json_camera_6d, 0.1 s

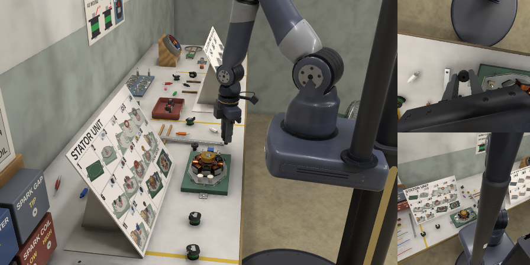R 93 14 1343, -2 89 46, 33 44 -84, 25. Base. Camera 1483, 2 -89 -46
{"arm": {"position": [0.093, 0.014, 1.343], "rotation": [0.943, -0.132, 0.305, 0.332, 0.437, -0.836], "gripper": 0.025}, "base": [0.000, 0.000, 0.000]}

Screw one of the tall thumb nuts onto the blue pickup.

{"arm": {"position": [0.092, -0.011, 1.326], "rotation": [0.714, -0.304, 0.630, 0.700, 0.338, -0.630], "gripper": 0.019}, "base": [0.000, 0.000, 0.000]}
